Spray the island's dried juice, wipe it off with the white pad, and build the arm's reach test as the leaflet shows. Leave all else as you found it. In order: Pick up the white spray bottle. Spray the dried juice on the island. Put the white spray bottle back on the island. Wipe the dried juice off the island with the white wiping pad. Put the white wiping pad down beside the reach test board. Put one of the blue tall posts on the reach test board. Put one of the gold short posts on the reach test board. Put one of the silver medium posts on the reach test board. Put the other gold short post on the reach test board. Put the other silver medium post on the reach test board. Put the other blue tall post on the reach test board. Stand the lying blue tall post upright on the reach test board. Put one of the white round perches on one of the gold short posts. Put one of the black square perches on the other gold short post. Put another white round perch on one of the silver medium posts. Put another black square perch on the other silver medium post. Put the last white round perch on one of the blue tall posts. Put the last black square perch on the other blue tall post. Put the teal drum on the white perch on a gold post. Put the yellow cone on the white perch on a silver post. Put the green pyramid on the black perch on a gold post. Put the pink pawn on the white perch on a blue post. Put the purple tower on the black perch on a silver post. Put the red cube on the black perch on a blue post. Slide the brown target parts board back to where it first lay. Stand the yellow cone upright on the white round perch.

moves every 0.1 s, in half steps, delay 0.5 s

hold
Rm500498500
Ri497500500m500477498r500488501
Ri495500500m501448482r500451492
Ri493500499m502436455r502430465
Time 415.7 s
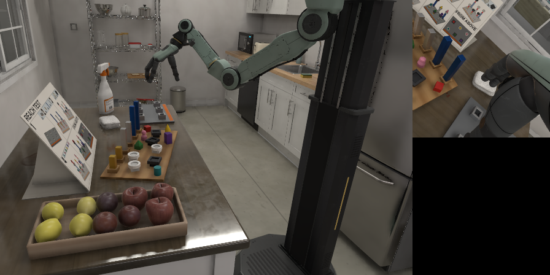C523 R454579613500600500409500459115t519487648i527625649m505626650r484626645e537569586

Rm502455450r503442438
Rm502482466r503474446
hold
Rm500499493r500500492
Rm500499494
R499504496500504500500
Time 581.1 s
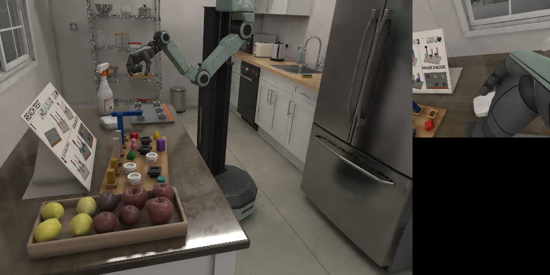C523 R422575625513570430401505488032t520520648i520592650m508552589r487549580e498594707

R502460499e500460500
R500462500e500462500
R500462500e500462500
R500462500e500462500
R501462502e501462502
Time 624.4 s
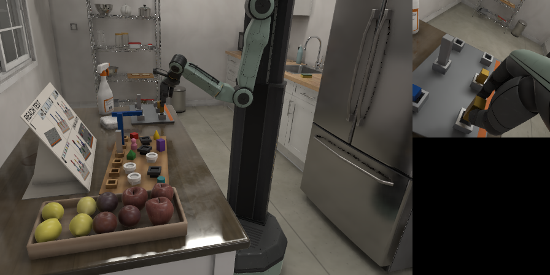C523 R450615631481598497479498598005t520539648i522573650m508554576r487552567e550595607

R500522500
R500522500
R500514500
hold
hold
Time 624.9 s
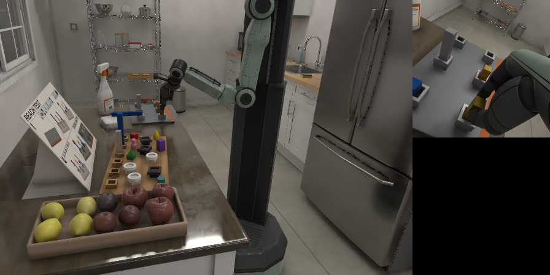C523 R450619630481598499478496597005t520539648i522573650m508554576r487552567e553596607

R500502502t502515495i501486495
Rt501507498i500493498
R502502500t501500500i501500500
Rt501500500i501501500
Rt500499500i500501500
R500496500i500501500
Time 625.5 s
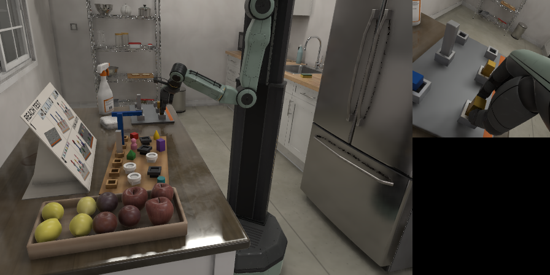C523 R450623630480598499478496597005t520539648i522573650m508554576r487552567e554596607

R500476500t500499500i500502500
R498452500t499495500i499506500m500499502r500499502
R498438493500498500500t499491500i498509500m500499506r500498506
R494430482500492498500t499489500i498511500m500500507
R488430458503482497500t500490500i499509500m499500507r500499507
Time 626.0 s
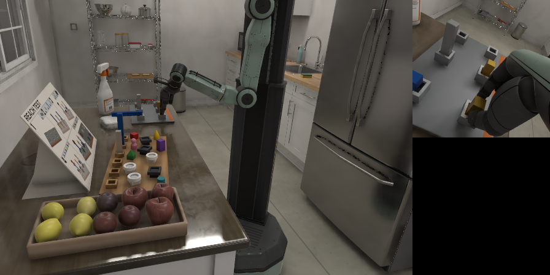C523 R450624630480598499478496597008t521537649i522574650m509554576r487552567e554596607

R482434434503472497500t500494500m499500507r500499506
R479442420503468497500m500499506r500499506
R478450414503466497500
R477458412503464497500
R477464412501464494500
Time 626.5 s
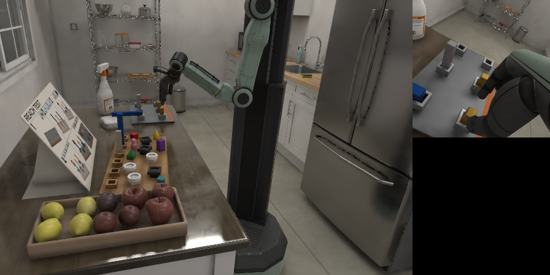C523 R450608628481598499474496596024t519527649i520586650m508554582r487550573e549595606

R477470412501464494500
R475474409503464497500
R476478407503464497500
R475482409501464496500
R476486407501464496500
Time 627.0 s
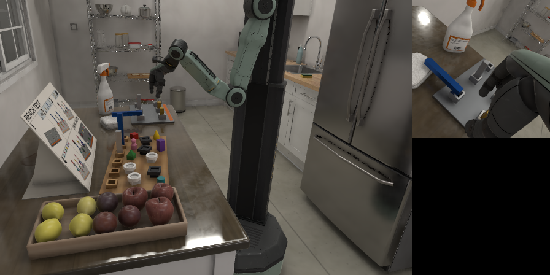C523 R444594605485599498445493583029t519523649i520589650m508552589r487549580e539594602

R476490405501464496500
R474494405501464496500
R474498405503464497500
R475502403502464499500
R475506401500464498500
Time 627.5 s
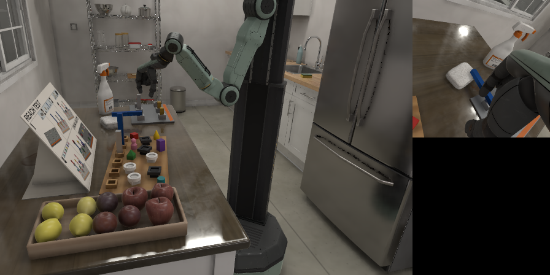C523 R437587579490599497420494559029t519523649i520589650m508552589r487549580e529590594

R475512401501464496500
R474518401501464496500
R473524402500466498500
R476532405500468498500
R480542415500470498500
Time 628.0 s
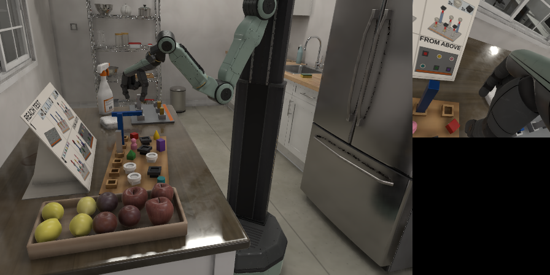C523 R430587552495600498404496528029t519523649i520589650m508552589r487549580e521585584

R482550432500476498500
R487550462498486500500
R495546486
R500528500
hold
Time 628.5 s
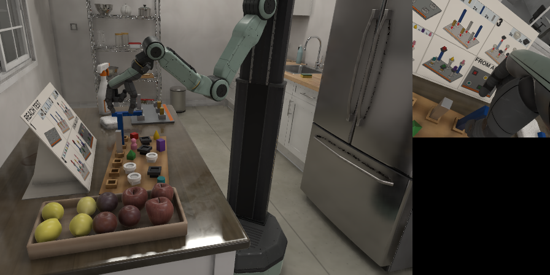C523 R423593525500600500400500496029t519523649i520589650m508552589r487549580e515579575

hold
hold
hold
R500500498
R500506498t500505500i500496500
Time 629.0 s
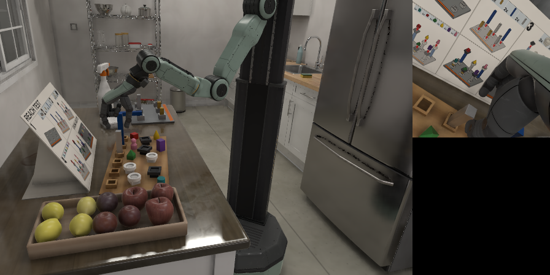C523 R421603518501600500401501487029t519523649i520589650m508552589r487549580e514579573

R500516500t500506500i500495500
R500524500t500506500i500495500
R500528500500500502500t500505500i500495500
R500528500t500504500i500495500
R500526500t500504500i500494500
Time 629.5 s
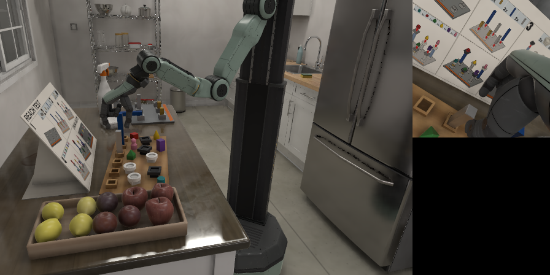C523 R421604518500600500401500487029t519523649i520589650m508552589r487549580e515579574

R502518500t500504500i501494500
Rt500505500i501494500
Rt500505500i501494500
Rt499505500i500495500
R498500501t499505500i500495500
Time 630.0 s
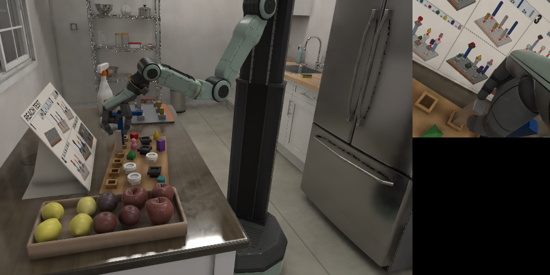C523 R421611518500600500401500487016t520531649i520581650m508552589r487549580e516580575

Rt500504499i500496499
R500500500t502510497i502490497m500500498r500500497
Rt502516495i503484494m500500496
Rt502518494i503483493r500500496
Rt502519494i503482493m500500496r500500497
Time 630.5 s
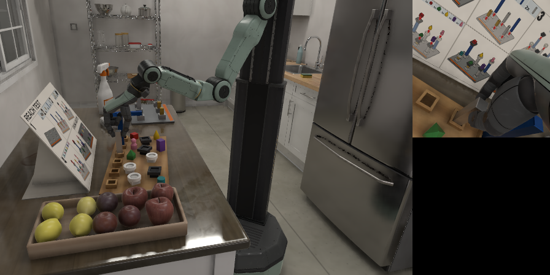C523 R421612518500600500401500487007t519537649i521574651m508552589r487549580e517581575

Rm500500496r500500497
Ri503482494m500500496r500500497
Rm500500496r500500497
R500486500m500500496r500501497
R500462498r500501497
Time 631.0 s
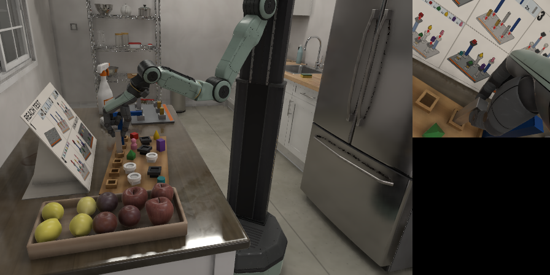C523 R421612518500600500401500487004t519539649i522572650m508553585r487549576e517581575

R502442500m500501497r500501497
R505434505
R513436522t503518495m500501498r500501498
R527444548500502498500
R539456574500506498500
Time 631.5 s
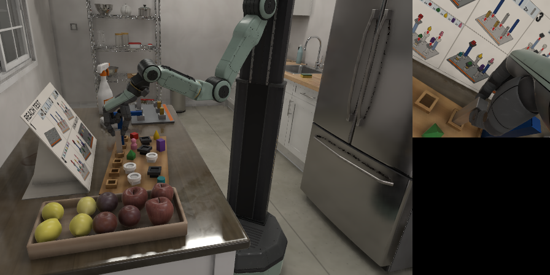C523 R421610518500600500401500487004t519539649i522572650m508553579r487550571e517581575

R545464590500508498500
R546472596502508499500
R541478599502510499500
R539484600502512499500
R536486602500514498500
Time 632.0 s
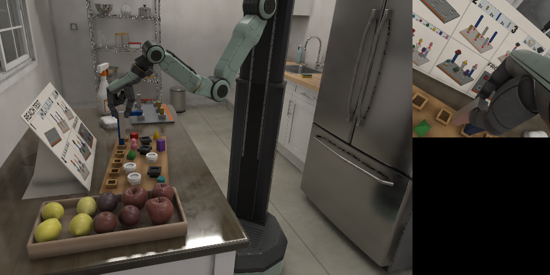C523 R426594525499600499401499488005t519539649i522572650m508554576r487551568e516580575

R533488605500516498500
R528490608503518497500
R525492607503520497500
R523494607502520499500
R520496608502522499500t504518494r499501500
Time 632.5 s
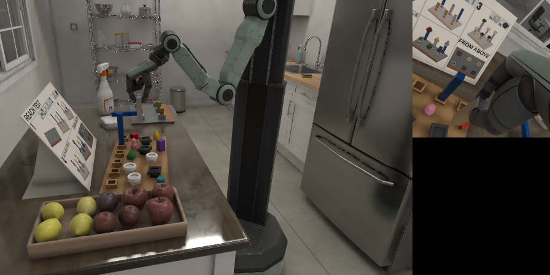C523 R438587552499600499400499498005t519539649i522572650m508554576r487551567e524587587

R518496610502526499500
R511496610502528499500
R509500612500528498500
R507502613500530498500
R503502612502534499500
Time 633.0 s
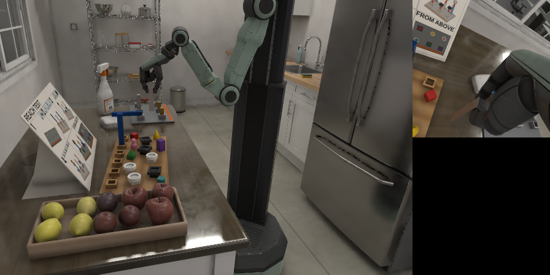C523 R445584582499600499401499516005t519539649i522572650m508554576r487551567e530591597

R499504611502534500500
R495506610502536500500
R493506610504538499500
R490508607504538499500
R486510606502538500500
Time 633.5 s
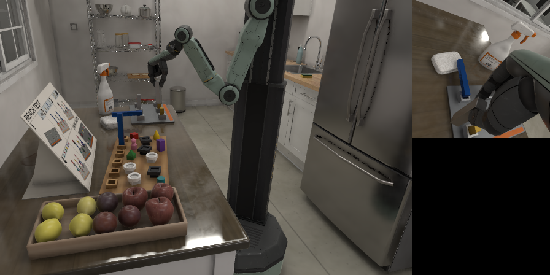C523 R448584612500600499409501542005t521539649i522572650m508554576r486552567e533592606

R484512603502538500500
R483514599502538500500
R480516594502538500500
R477518591502538500500
R475522591502538499500
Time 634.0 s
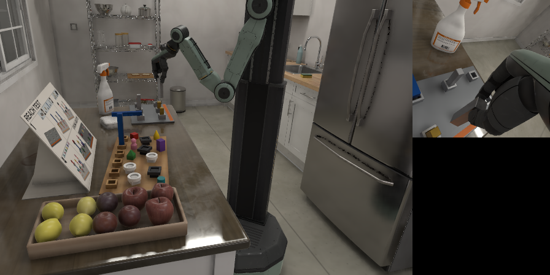C523 R446586642500600499429501570005t521539649i522572650m508554576r486552567e530591612

R474530586502536499500
R472540579504534501500
R477544558504526501500
R488546530502514500500
R495534511501506502500
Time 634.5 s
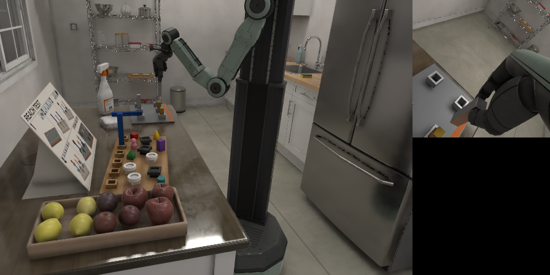C523 R441590668500600499458501591005t521539649i522572650m508554576r486552567e522587620

R500516502
hold
R500500500502500500500
R500500500
hold
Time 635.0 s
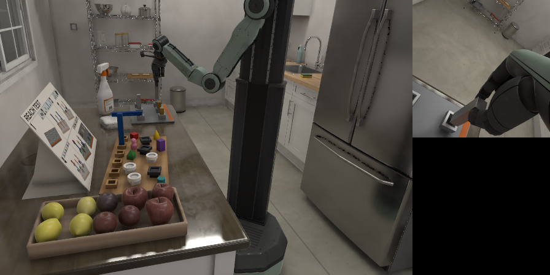C523 R436601684501600499480501598005t521539649i522572650m508554576r486552567e515584626

R500502498502500500500
R501506496506496501500
R501512496506496501500
R503518497
R500522498
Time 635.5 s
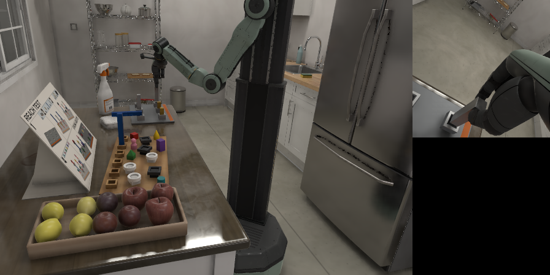C523 R436603684500600500480500598005t521539649i522572650m508554576r486552567e517584625

R500524500
R500524500
R502522500
R502516500
R500506500
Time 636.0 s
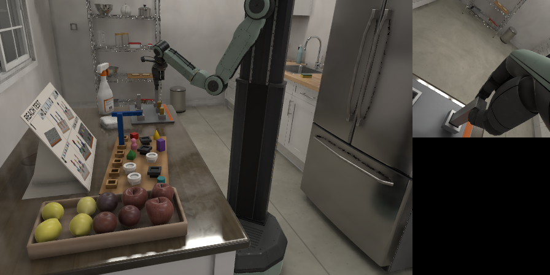C523 R436606683499600503478497598005t521539649i522572650m508554576r486552567e519586624

hold
hold
R500502500t501514496i502486496
R500504500t500505499i500495499
Rt500499500i500501500
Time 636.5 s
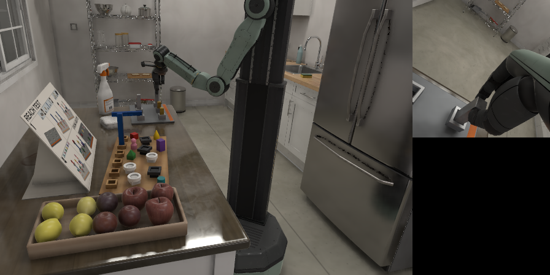C523 R436612683499600503479497598005t521539649i522572650m508554576r486552567e521587623

hold
R502502500t500499500
R501496502i500501500
R500474500t501497500i500503500
R500452498t500493499i499507499m500499504r500499503
R499436496500498500500t499491500i498509500m500499507r501497507
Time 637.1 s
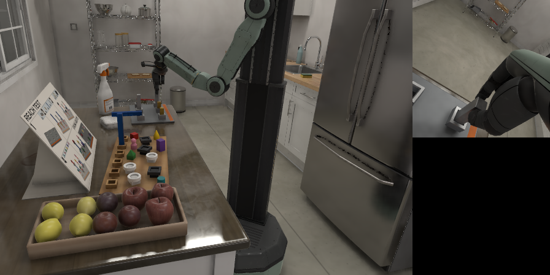C523 R436612683499600503479497598007t521538649i522574651m508554576r486552567e521587623

R497430487500494498500t499490500i498510500m500500507r501497508
R491430461500484498500t499492500i499509500m499500507r500498507
R487440431499474498500m500500503r500500505
R485450412498468500500m500500503r500500503
R485458403498464500500m500500503r500500502
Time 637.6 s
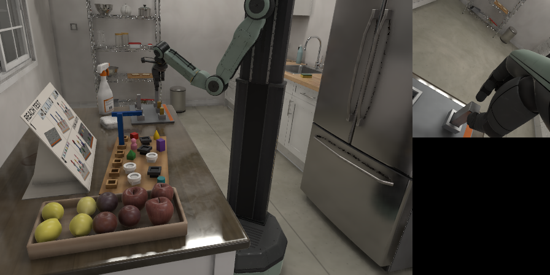C523 R436605683499600503478497598015t521532648i521579650m508553578r486551569e520586624

R486466402499464498500m500499504
R484472399499464498500
R485476397498464500500
R485480397498464500500
R485482395496464499500
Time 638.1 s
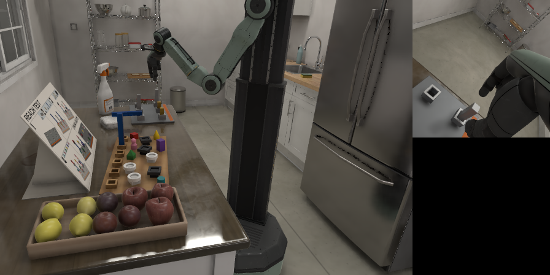C523 R433588667499600503458497591029t520523648i520590650m508553586r487549579e515584621

R487484396496466499500
R488486394499468498500
R488488392498468500500
R488490392498466500500
R488492394498468500500
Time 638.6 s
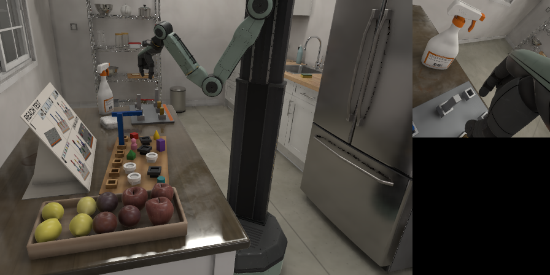C523 R428580639499600503430497571029t520523648i520590650m508552590r486548580e514585613

R488494394496470499500
R490496394496470499500
R490498394498472500500
R490500394498472500500
R491502395498472500500
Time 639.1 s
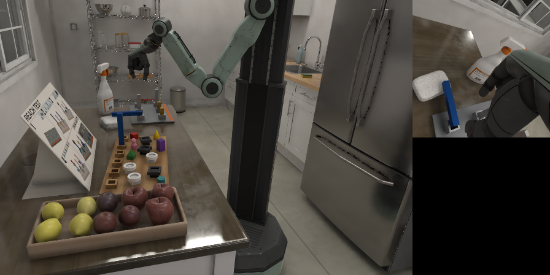C523 R425577609499600503411498545029t520523648i520590650m508552590r486548580e512584604

R493506395498474500500
R493508395498476500500
R493512395498476500500
R493520395498476501500
R495528398498478501500
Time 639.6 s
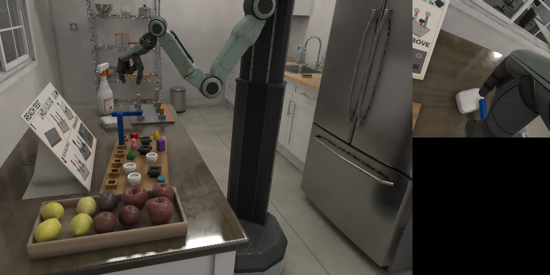C523 R422576579500600502402500519029t520523648i520590650m508552590r486548580e509581594

R496540410498482500500
R498550427498486500500
R498552458498492501500
R500546485
R500528500
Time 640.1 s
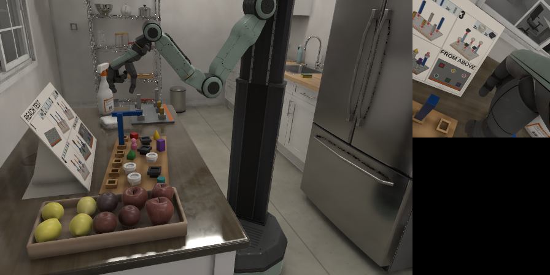C523 R420580550500600501400500496029t520523648i520590650m508552590r486548580e508579584

hold
hold
hold
R500512498498498500500t500502500i500499500
R502524499t500505500i500495500
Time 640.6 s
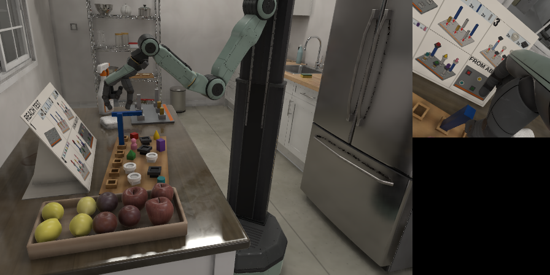C523 R419592536500600501401501487029t520523648i520590650m508552590r486548580e512579580

R502528499
R500526498t500504500i500495500
R500526500t500503500i500495500
R500524500t500503500i500495500
R500514500t499503500i500495500
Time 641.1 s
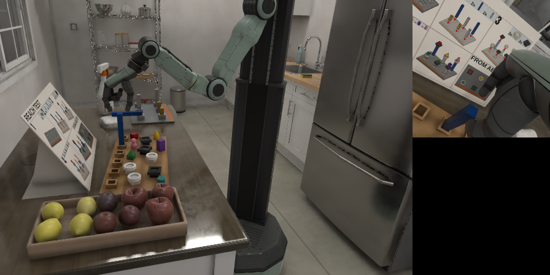C523 R419594536500600500401500486028t520524648i520589650m508552590r486548580e513580581

Rt499504500i500495500
Rt500504500i501495500
Rt500504500i500495500
Rt500504500i500495500
R500500502t500504500i500495500
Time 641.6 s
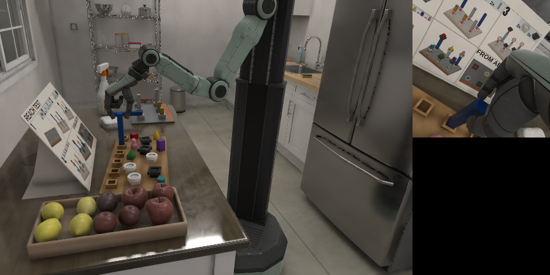C523 R419601536500600500401500486018t520530649i520581650m508552590r486548580e515582582

Rt500504500i501495500
Rt500501500i500498500
Rt500507498i501493497m500500498r500500499
Rt501514496i502486495m500499496r500500496
Rt502518495i503483494
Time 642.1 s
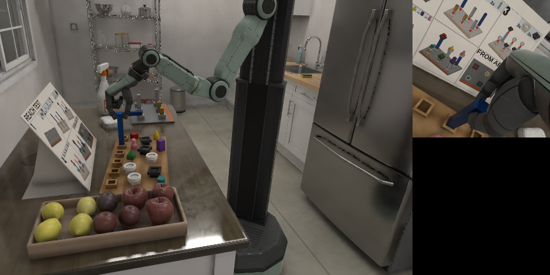C523 R419601536500600500401500486008t519535649i521574650m508552590r486548580e516582582

Rt502517495m500500496r500500496
R500496500t502518495i503483494m500500496r500500497
R500474500m500500496r500500497
R500448502m500500496r500501497
R492430515500504500500
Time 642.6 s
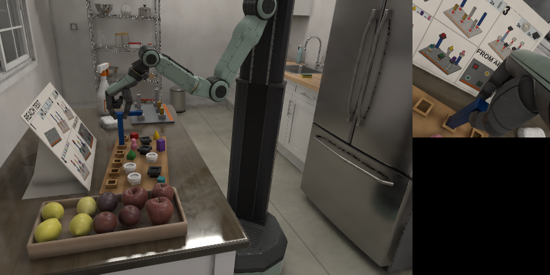C523 R419601536500600500401500486005t519537648i521571650m508552587r486549577e516582583

R484424531500508500500m500500496r500501497
R474428555500514500500
R464438576500518498500m500501497r500501497
R461448591500522498500
R463458596500524500500
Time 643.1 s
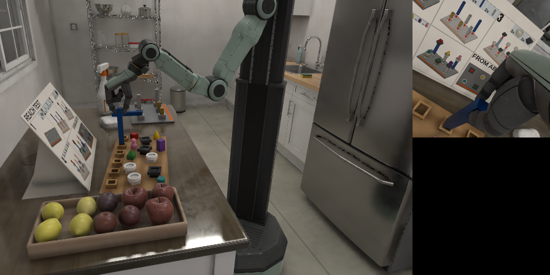C523 R419594537500600500401500487004t519538649i522571650m508552581r486549572e514581582

R467466599502526500500t503517494m500501499r500501499
R471472600502528500500
R475476601500528500500
R478482604502530500500
R480486604502530500500
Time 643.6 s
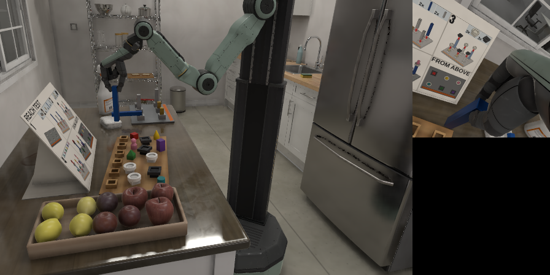C523 R410577556500600499400500503005t519538649i522571650m508553577r486551568e503575584

R482488605502532500500
R485492608502532500500
R489496609500532498500
R493500608500534498500
R497502609502534500500
